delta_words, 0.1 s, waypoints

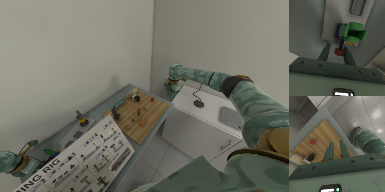R 185 477 529, -1 100 0, 49 1 -87, 20. L -546 633 140, 5 98 17, 96 0 -27, 41. Base. Camera 1526, 0 67 75, 100 0 0

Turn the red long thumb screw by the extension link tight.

R away 1 tipaway 0 L right 15 down 5 near 5 tipaway 1 tipleft 1 close 1 B500500500
